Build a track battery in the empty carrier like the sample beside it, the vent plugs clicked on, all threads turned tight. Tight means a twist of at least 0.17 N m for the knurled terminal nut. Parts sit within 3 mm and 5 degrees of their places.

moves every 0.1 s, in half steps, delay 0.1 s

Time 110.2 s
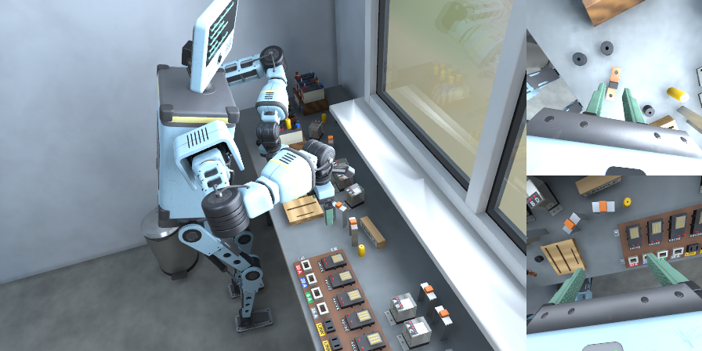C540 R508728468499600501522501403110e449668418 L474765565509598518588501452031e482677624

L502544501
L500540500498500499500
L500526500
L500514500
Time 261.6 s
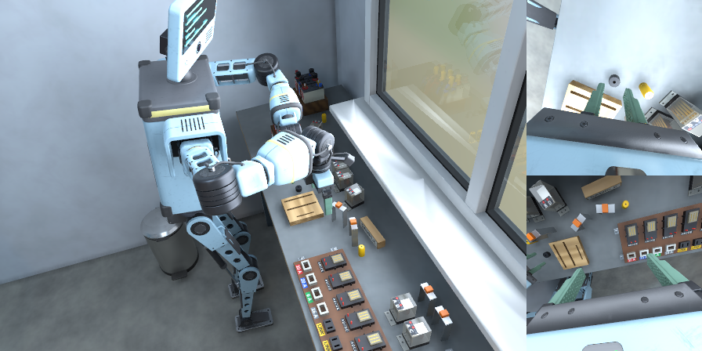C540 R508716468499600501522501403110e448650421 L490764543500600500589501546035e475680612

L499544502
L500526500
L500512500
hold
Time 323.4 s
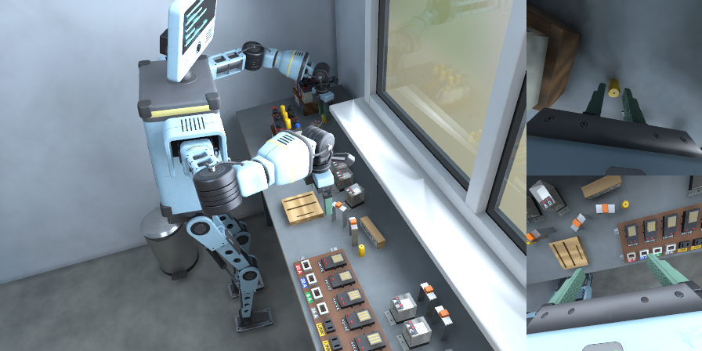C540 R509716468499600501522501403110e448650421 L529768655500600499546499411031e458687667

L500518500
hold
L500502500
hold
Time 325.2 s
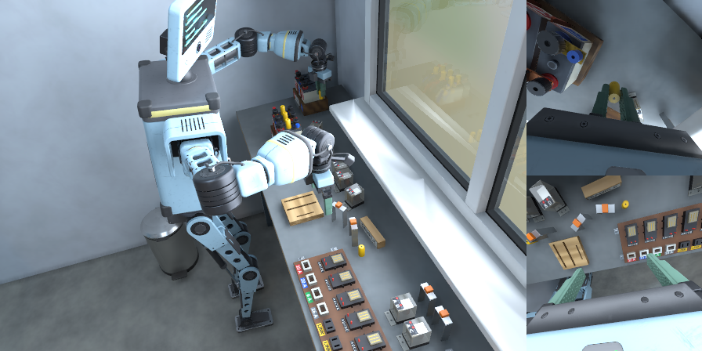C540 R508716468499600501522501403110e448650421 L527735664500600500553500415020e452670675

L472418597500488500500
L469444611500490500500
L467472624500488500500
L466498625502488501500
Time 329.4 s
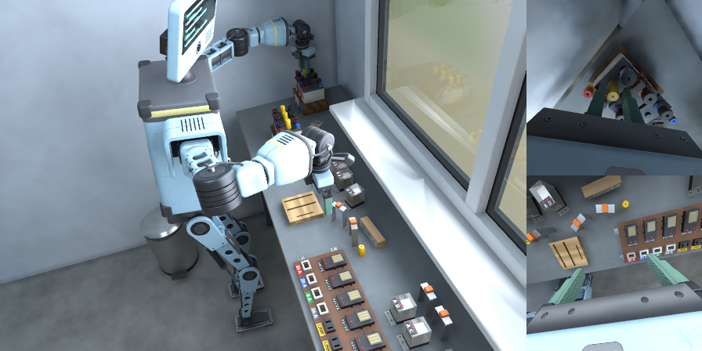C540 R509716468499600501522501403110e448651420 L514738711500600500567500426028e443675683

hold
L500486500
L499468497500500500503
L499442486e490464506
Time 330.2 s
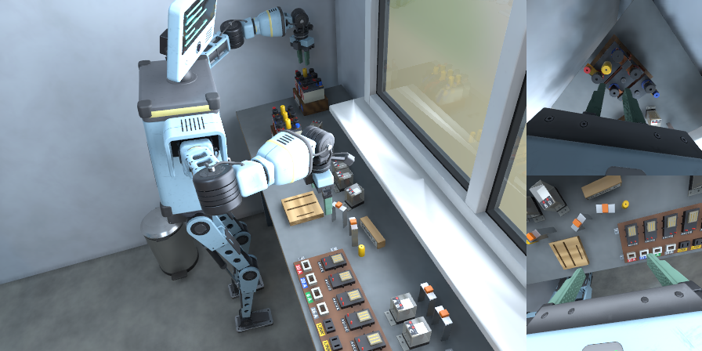C540 R508716468499600501522501403110e448650421 L514719699500600500567500426031e437664686

L495472375
L495488371e499480497
L496496369e510482490
L496504366e518488485
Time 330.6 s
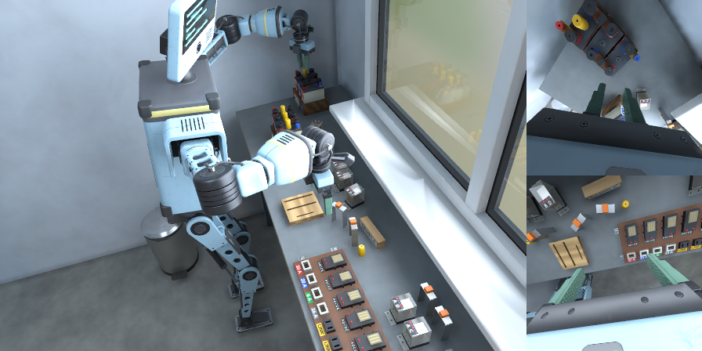C540 R508716468499600501522501403110e448651421 L512715671500600501567500426031e436660686

L496506369e525490480
L496514369e534492473
L495518368
L496518369
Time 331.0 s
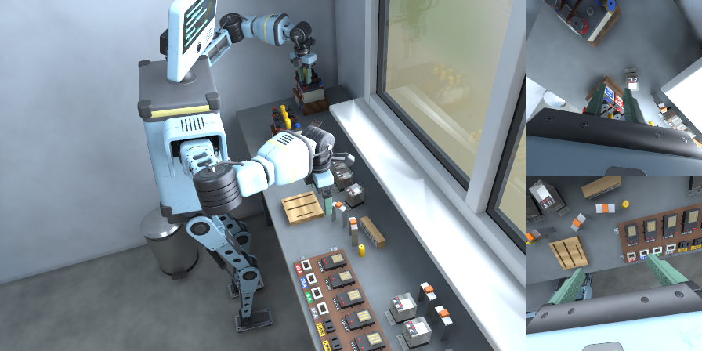C540 R508716468499600501522501403110e448651421 L511717643500600501567500426031e443658680

L495522371
L495526371
L494528373e555498439
L496530373e555498432
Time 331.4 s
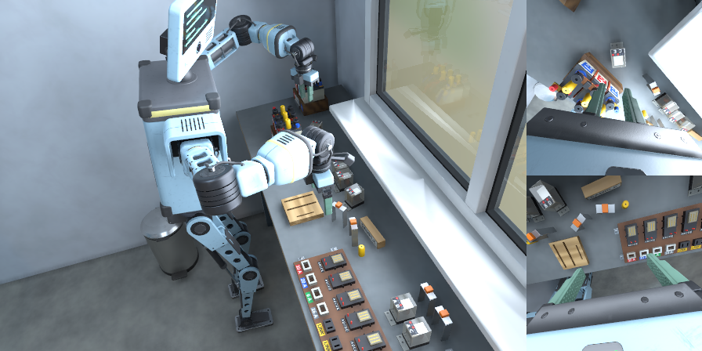C540 R509716468499600501522501403110e448651421 L510723615500600500567500426031e455658669

L496532373e554506425
L497536376e553514420
L496542378e548520415
L495548380e545526408
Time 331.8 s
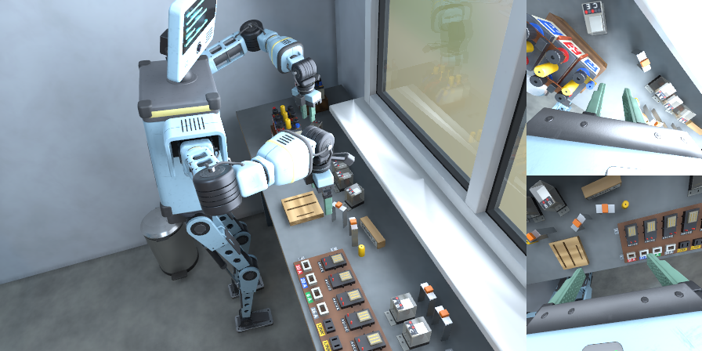C540 R508716468499600501522501403110e448651421 L508731588499600500567501426031e466661651

L497548381e540528405
L495558384e534536404
L496568390e528544403
L499574405
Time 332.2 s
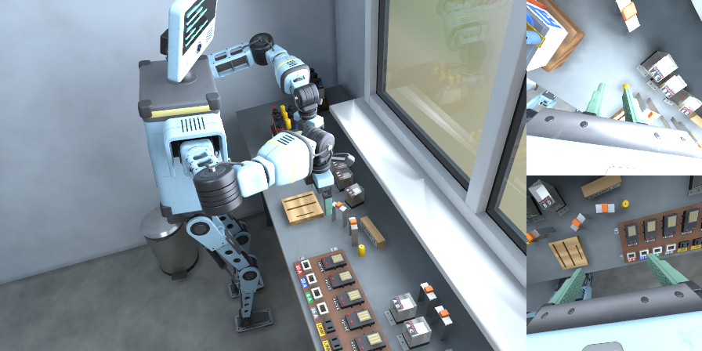C540 R509716468499600501522501403110e448651420 L507743563499600500567501426031e474668629

L498580423
L498566451
L499546474
L500522491
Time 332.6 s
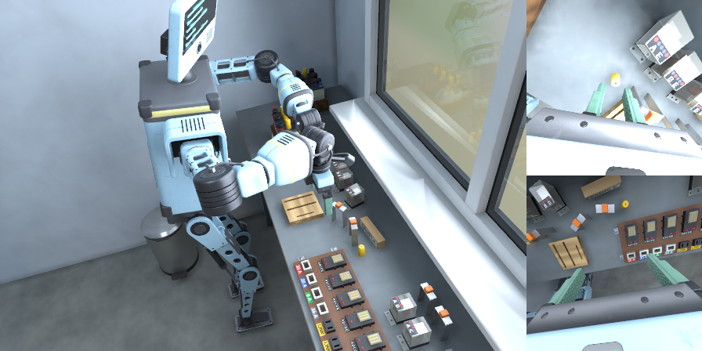C540 R509716468499600501522501403110e448651420 L507757551499600500567501426031e475678617

hold
L500500500
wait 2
L500508500
L500518500
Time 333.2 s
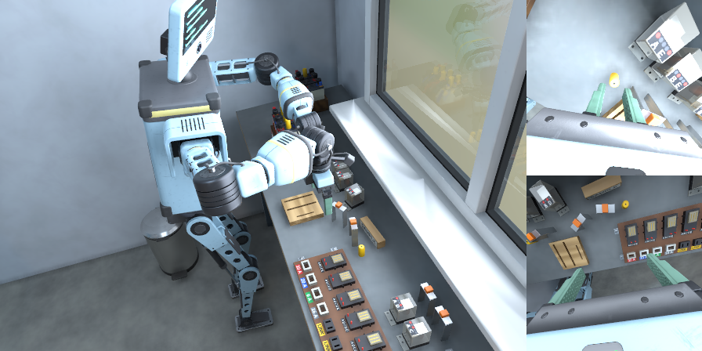C540 R508716468499600501522501403110e448651420 L507758550500600500567500426031e475679617

L500532500
L500540500
L500542500
L500538500
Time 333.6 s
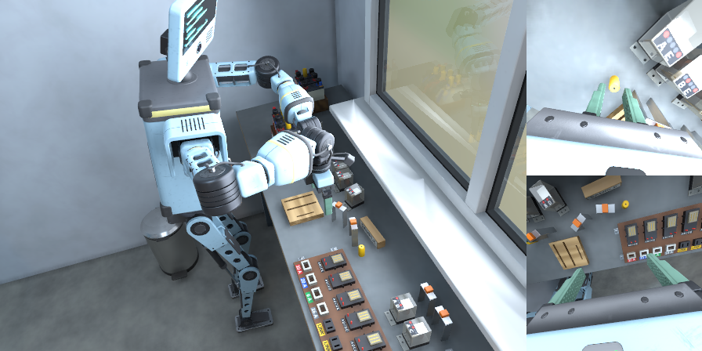C540 R509716468499600501522501403110e448651420 L506765550500600500567500426031e475684615

L500528500
L500518500
L502508501
hold
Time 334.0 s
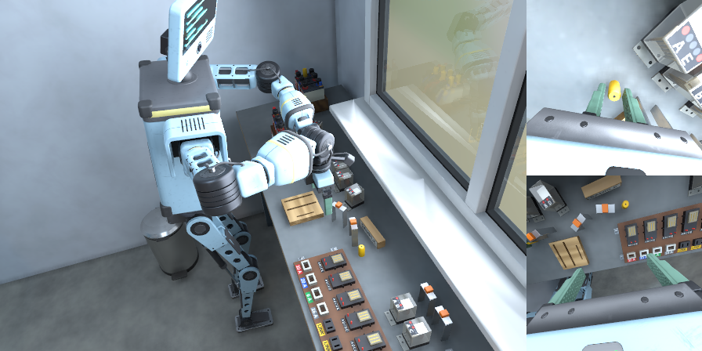C540 R508716468499600501522501403110e448651420 L507771550500600500567500426031e474687614

hold
L500500500499500502469
hold
hold
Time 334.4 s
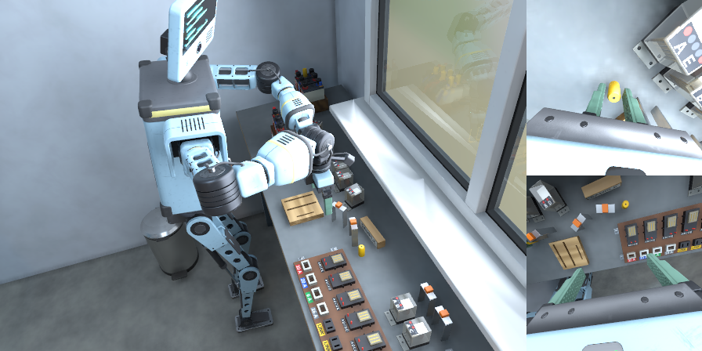C540 R508716468499600501522501403110e448651420 L507771550499600499567500426021e474687614

hold
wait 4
L501486503
L501468510
L503442531
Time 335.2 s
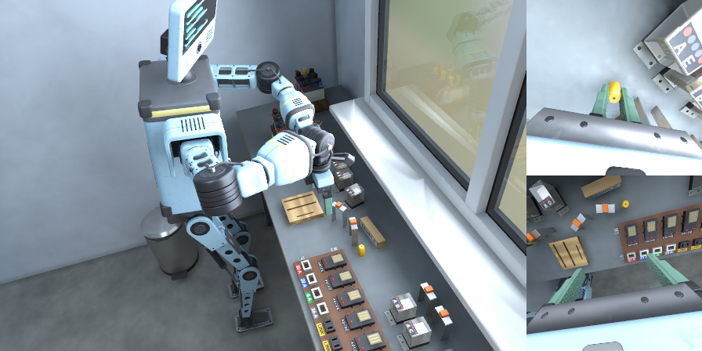C540 R509716468499600501522501403110e448651420 L507769551499600499567500426020e475685616

L503422555
L503416580
L505422597
L506430607e476448595
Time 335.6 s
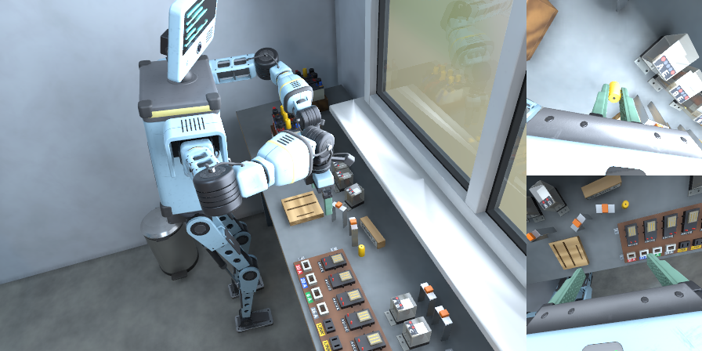C540 R509716468499600501522501403110e448651420 L507754562500600499567500426020e474676628

L507434612e469450595
L506440614
L505446616
L508444620
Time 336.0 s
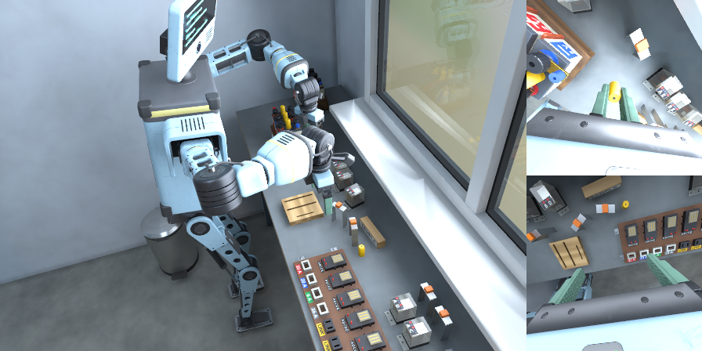C540 R508716468499600501522501403110e448651420 L509739589499600499567500426020e466664653

L508450620
L507452621
L507454621e446480563
L508458624e447482557
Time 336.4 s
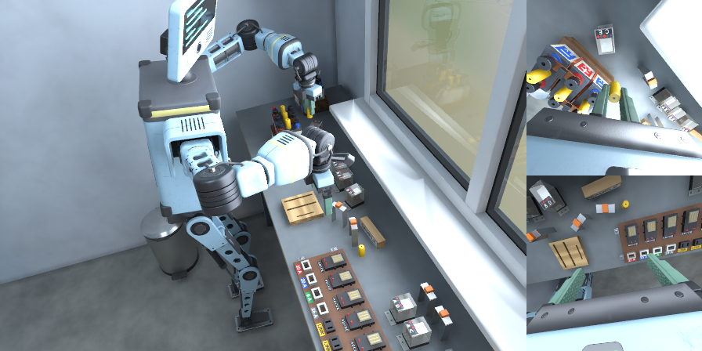C540 R508716468499600501522501403110e448651420 L511728615499600499567500426020e455660669

L508460624e451490550
L508468624e454498545
L509466625e456496537
L507474626e462500531
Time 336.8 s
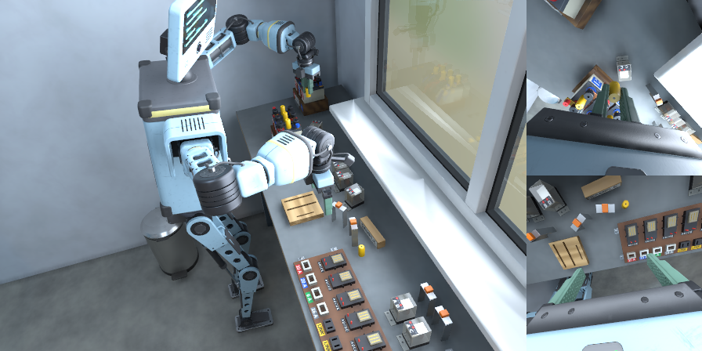C540 R509716468499600501522501403110e448651421 L513719642499600499567500426020e444659679

L508478627e470502524
L507488628e477506519
L509496629
L508512627
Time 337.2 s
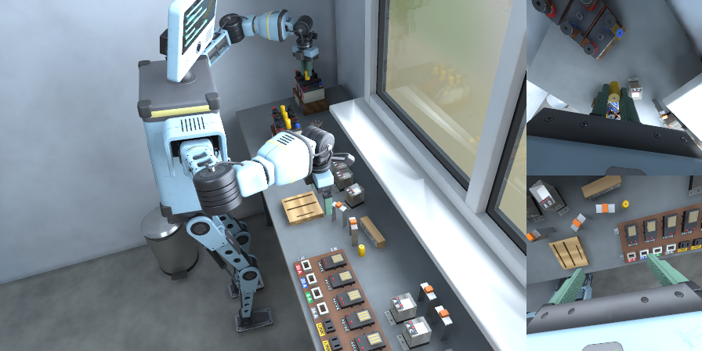C540 R508716468499600501522501403110e448651421 L515716666499600499567500426020e440659683

L507530617501500498500
L505556600
L505570576
L506564547
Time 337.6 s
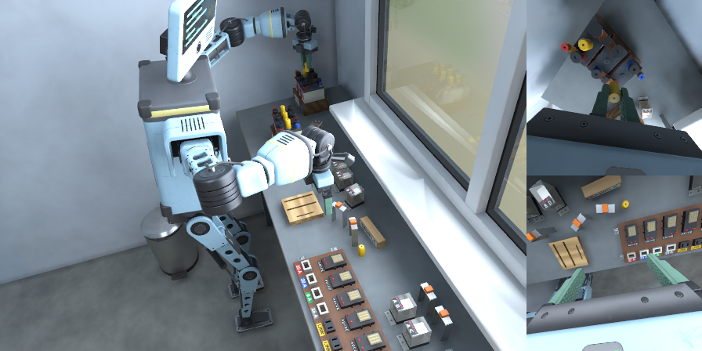C540 R508716468499600501522501403110e448651421 L516724693500600499567499426020e440667684

L503546523
L503524506
hold
hold
